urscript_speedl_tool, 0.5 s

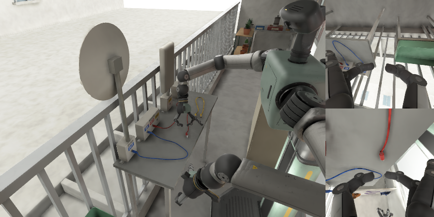R 117 799 1006, 5 86 -51, 100 -7 -2, 22, tips 0 -21 129, 23 102 129, 0 19 130, -23 102 129. L 55 698 483, -35 86 38, -55 14 -82, 22, tips 0 21 129, 23 -101 131, 0 -19 131, -23 -103 129. Base. Camera 866, -2 55 84, 100 3 0

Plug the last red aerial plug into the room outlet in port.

speedl(in_tool([0.028, 0.016, 0.053, -0.18, 0.06, -0.38]), a=5) # right
rq_move(209) # right
set_thumb([0.000, 0.000, 0.000]) # right
set_index([0.000, 0.000, 0.000]) # right
set_middle([0.000, 0.000, 0.000]) # right
set_ring([0.000, 0.000, 0.000]) # right
speedl(in_tool([0.000, 0.000, 0.000, 0.00, 0.00, 0.00]), a=5) # left
rq_move(210) # left
set_thumb([0.000, 0.000, 0.000]) # left
set_index([0.000, 0.000, 0.000]) # left
set_middle([0.000, 0.000, 0.000]) # left
set_ring([0.000, 0.000, 0.000]) # left
set_base([0.000, 0.000, 0.000])
